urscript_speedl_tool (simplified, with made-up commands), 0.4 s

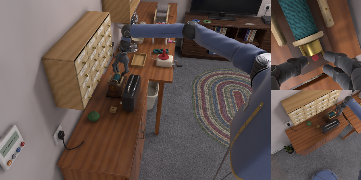R -120 986 1423, -19 98 2, -80 -17 57, 31, tips 0 -27 176, 15 26 178, -15 26 178. Camera 1074, 0 63 77, 100 0 0

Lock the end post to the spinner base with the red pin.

speedl(in_tool([-0.005, 0.010, -0.039, 0.00, 0.00, 0.00]), a=5)
rq_move(203)
set_thumb([0.000, 0.000, 0.000])
set_index([0.000, 0.000, 0.000])
set_middle([0.000, 0.000, 0.000])
